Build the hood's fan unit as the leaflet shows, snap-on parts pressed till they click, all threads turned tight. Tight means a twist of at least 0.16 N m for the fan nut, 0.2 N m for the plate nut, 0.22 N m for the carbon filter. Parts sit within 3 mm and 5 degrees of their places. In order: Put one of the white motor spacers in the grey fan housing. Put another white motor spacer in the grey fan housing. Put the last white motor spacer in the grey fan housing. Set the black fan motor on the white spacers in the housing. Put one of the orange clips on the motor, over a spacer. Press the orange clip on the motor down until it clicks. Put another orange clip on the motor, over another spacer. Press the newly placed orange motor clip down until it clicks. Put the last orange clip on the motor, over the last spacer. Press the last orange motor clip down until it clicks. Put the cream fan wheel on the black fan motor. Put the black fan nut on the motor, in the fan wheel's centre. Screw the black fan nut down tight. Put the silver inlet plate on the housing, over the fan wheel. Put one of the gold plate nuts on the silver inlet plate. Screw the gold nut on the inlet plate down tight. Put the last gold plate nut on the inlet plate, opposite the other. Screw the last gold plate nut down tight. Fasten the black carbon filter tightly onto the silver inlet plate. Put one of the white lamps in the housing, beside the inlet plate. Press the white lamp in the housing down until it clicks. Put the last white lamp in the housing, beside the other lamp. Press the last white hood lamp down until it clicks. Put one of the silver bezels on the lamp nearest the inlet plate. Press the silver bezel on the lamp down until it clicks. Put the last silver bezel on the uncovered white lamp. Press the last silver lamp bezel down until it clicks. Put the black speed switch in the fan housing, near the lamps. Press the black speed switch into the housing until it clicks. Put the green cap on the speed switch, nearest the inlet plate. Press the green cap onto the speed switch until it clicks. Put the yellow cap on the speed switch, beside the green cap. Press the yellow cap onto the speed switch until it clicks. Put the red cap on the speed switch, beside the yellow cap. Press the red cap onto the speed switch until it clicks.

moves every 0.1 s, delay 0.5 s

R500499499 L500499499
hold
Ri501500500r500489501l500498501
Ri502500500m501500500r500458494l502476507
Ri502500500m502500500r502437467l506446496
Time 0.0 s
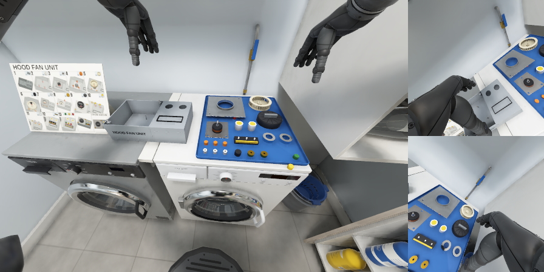C545 R570539347500600500513500599096t515488623i521606624m504606625r487607622l472604602e608539277 L460528354500600500487500401096t515512623i521394624m504394625r487393622l472396602e402523293 E507537

Rm502500500r503451448l507440468
Rr502479458l505463455
Rl501490466
hold
Ri500498501r500501495l500501494
Rt500506501i500491501m500494500 L496501495
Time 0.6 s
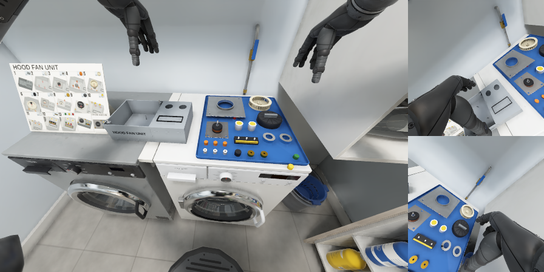C545 R570539348500600500513500599096t515488623i523605624m505606625r489549601l476561605e608538277 L460529354500600500487500401096t515512623i521394624m504394625r487393622l472396602e402523293 E507537

Rt500511501i500486501m500488500 L490505490
Rt500512501i501488500m500488500 L480511483500501500500
Rt500513500i501490500m500488500 L472516477
Rt500512500i500489500m500488500 L465520472500502500500
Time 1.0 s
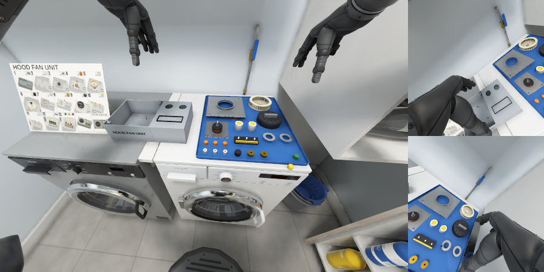C545 R570539348500600500513500599096t515488623i523605624m506606625r490540570l478538562e608538277 L460529354500600500487500401096t515512623i521394624m504394625r487393622l472396602e402523293 E507537

Rt500513500i500489500m500488500 L463521469500502500500
Rt500512500i500489500m500488500 L462522468500502500500
Rt500511500i500488500m500488500 L463522469
Rt500510500i500487500m500488500 L463522469499502500500
